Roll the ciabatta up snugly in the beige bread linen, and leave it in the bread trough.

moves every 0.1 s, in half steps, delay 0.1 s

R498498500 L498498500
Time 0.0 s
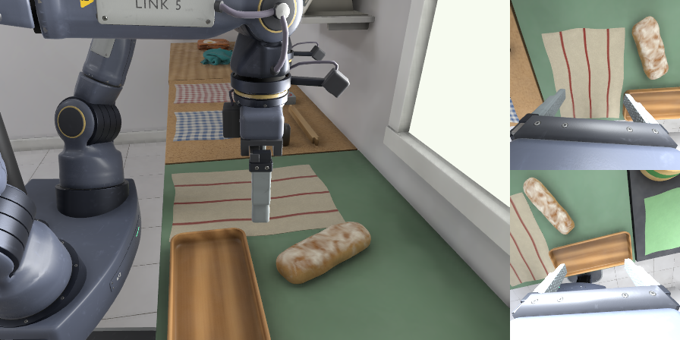C529 R502569360500600500502500400110e430504329 L511581450500600500503500400110e437506473

B500505505
B500519518
L498500504 B500534532
B500544541
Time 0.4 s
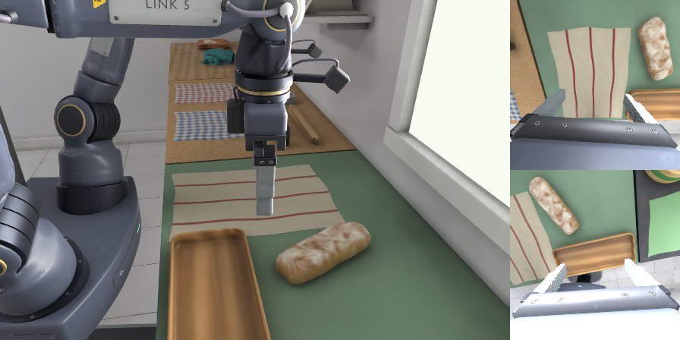C529 R503569367500600501506501400110e431504333 L509581458500600501506501400110e436506477

B500544541
B500536534
B500519518
hold
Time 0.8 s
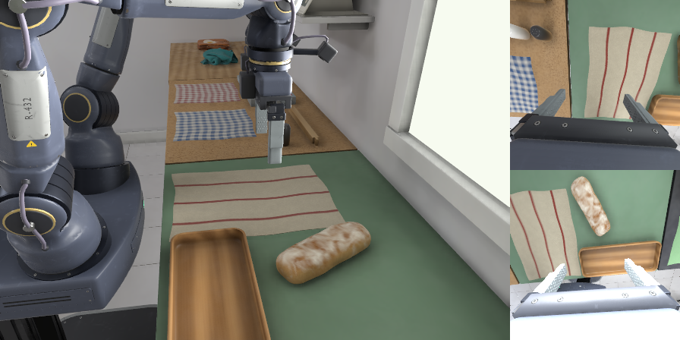C529 R505569399500600500517500401110e438504355 L501581490500600500517500401110e426506500

hold
hold
hold
hold
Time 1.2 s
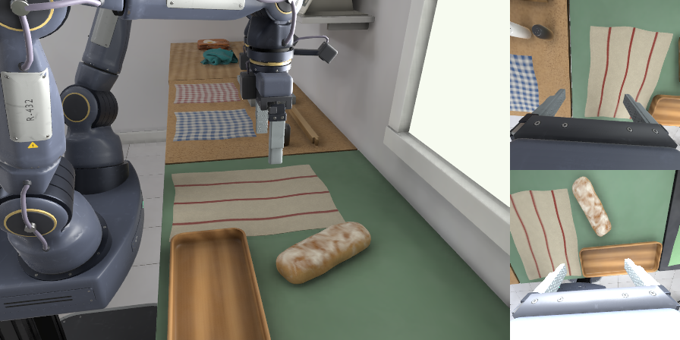C529 R506569398500600500517500401110e439504357 L501581488500600500517500401110e426506501

hold
hold
R512512500500494500500
R526530504500486500500
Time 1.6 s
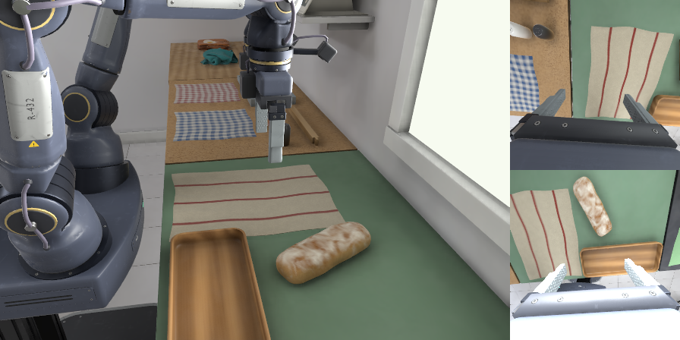C529 R506569398500600500517500402110e439504357 L501581489500600500517500401110e426506501

R546548507500480500500
R558562509500478500500
R572576509500476500500
R576584509500476498500
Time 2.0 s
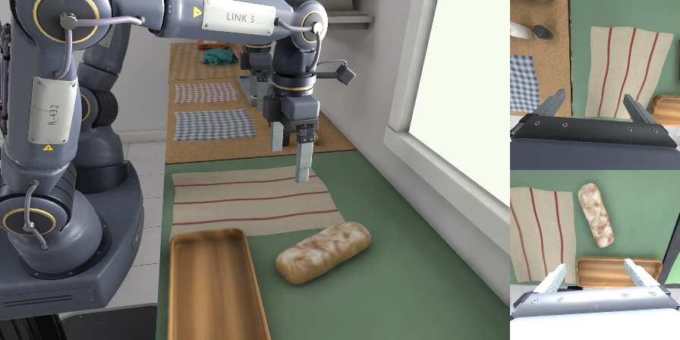C529 R517581399499600500532500405110e449507360 L501581489500600500517500401110e426506501

R574594509500476498500
R568598509500476498500
R554596507502478498500
R538590505502480498500
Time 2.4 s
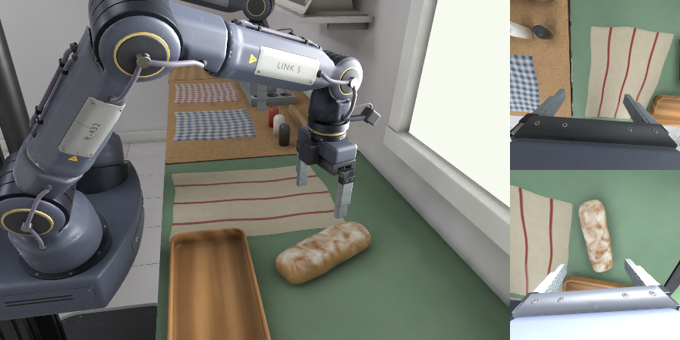C529 R532601401499600500548500412110e465517364 L501581489500600500517500401110e425506501

R522574502500486498500
R510556500500492498500
R502530500
hold
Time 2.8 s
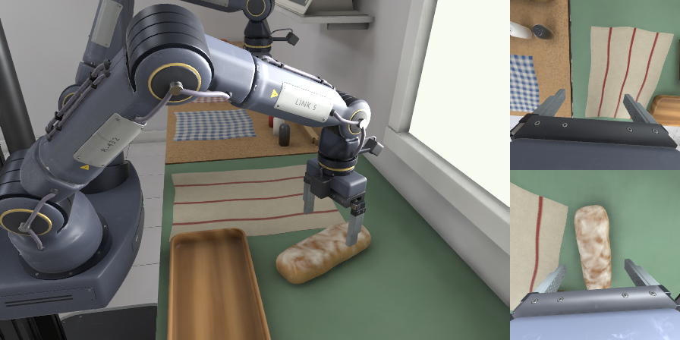C529 R537616402500600500556500417110e474525366 L501581489500600500517500401110e425506501

hold
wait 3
R496496502
hold
hold
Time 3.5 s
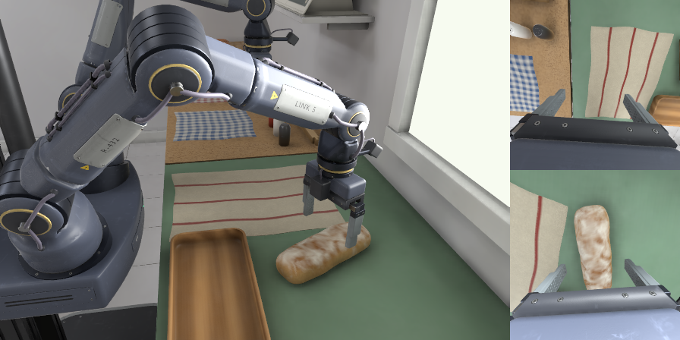C529 R536616402500600500556500417110e474525366 L501581489500600500517500401110e425506501

hold
R498516500
R500536500
R500554498
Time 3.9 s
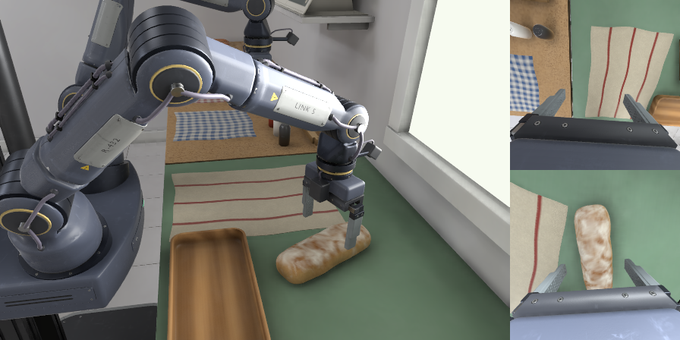C529 R536618402500600500556500417110e474525366 L501581489500600500517500401110e425506501

R500560498498500500474
R498552498
R498536500
R498520500
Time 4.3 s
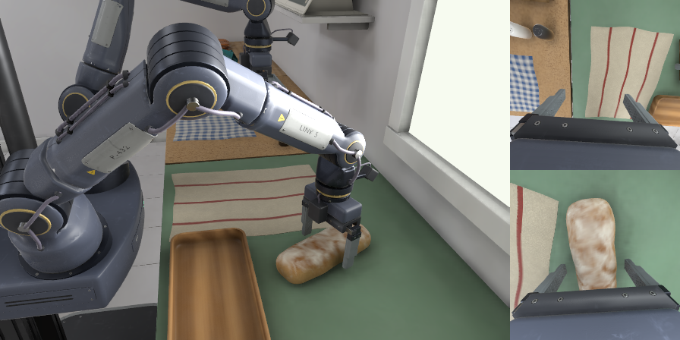C529 R537630402500600499556500417110e479530367 L501581489500600500517500401110e425506501

hold
hold
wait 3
R498498500500500500497
hold
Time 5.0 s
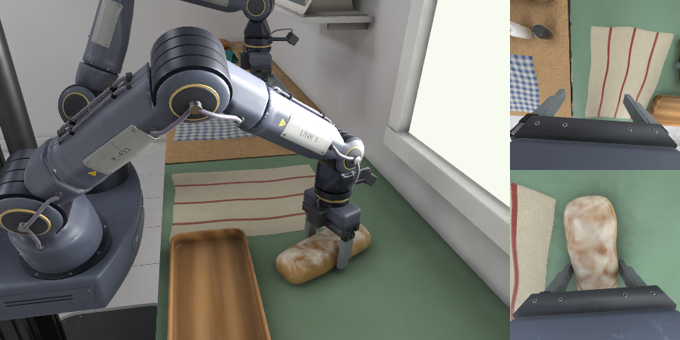C529 R537632402500600500556500417084e480531368 L501581489500600500517500401110e425506501

hold
R500498500500500500497
R500498500500500500497
R498498500500500500497
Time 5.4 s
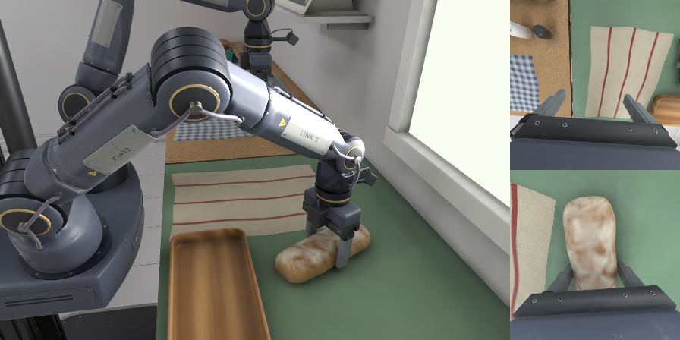C529 R537631402500600499556500417078e480531368 L501581489500600500517500401110e425506501

hold
R498498500500500500497
hold
R498498500500500500497
hold
R498498500500500500497
hold
R498498500500500500497
hold
R498488500 L504504502500510500460
R496470504 L514512504500528500460
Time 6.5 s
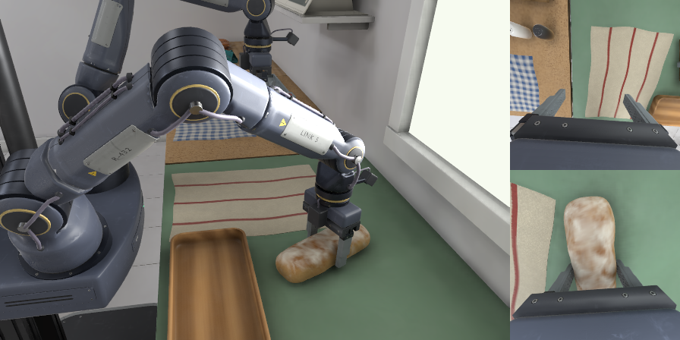C529 R537631402500600499556500417075e480531368 L501581489500600500517500401110e425506501

R490454520500492500497 L528524508500544500460
R475444542500480500500e484480504 L540534513500554500460
R461452567500466500500 L552544517500562500460
R453474587500456500500 L560550517500568498460
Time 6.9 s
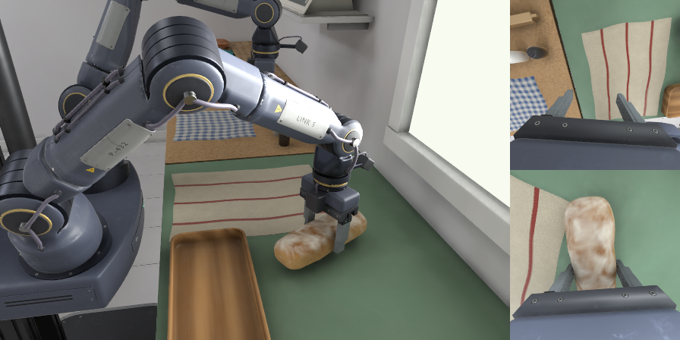C529 R534623406499600500561500421075e477528368 L507586490499600500488500401075e432509502

R447492597500448500500 L564554519500570498460
R445498599500442500500 L564556519500570498500
R445496601502438500500 L564556519500572500500
R447498599502440500500 L562552519500570500500
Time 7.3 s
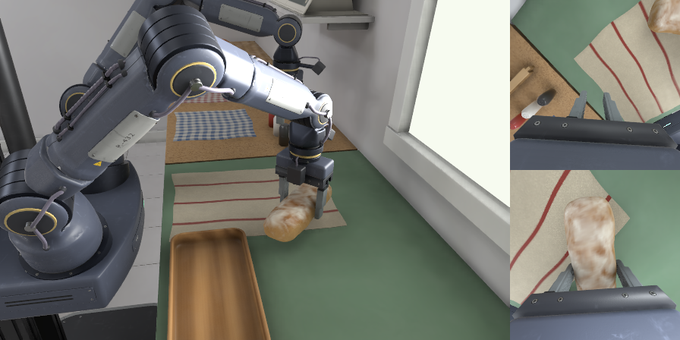C529 R524620426500600499586500449075e476526375 L521598494500600500441500420026e446519504

R445500597500442500500 L558548517500568498500
R445502599500444500500 L552544515500564498500
R449514591502448500500 L542536513500558498500
R461538567502454500500 L528524506500552498500
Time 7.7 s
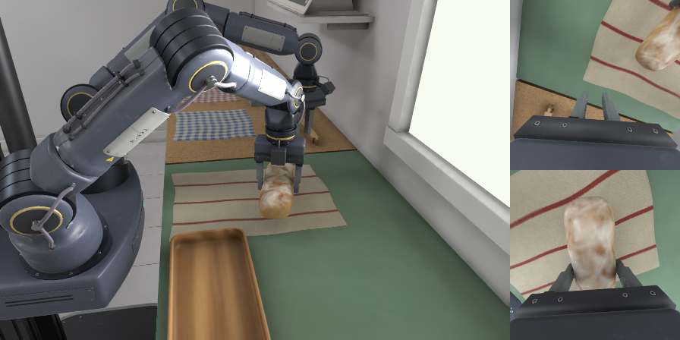C529 R513621448500600500600500491075e478528387 L534609498499600500409499458026e458532506

R475548542500466500500 L516512504500538498500
R488544520500484500500
R496528506
R498512498
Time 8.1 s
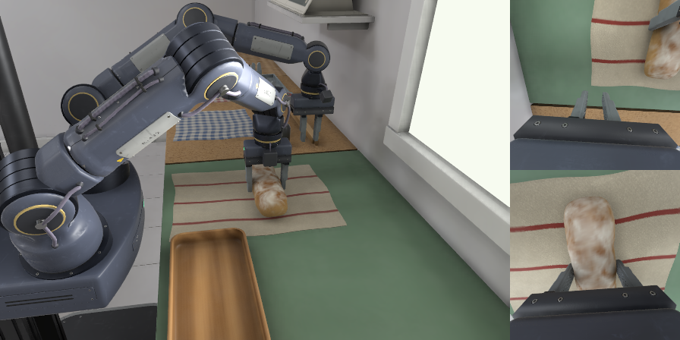C529 R507629459500600500599500516075e481534395 L538612499500600499401500484026e462537506

R498500498 L498498498502500500500
L498498498
hold
hold
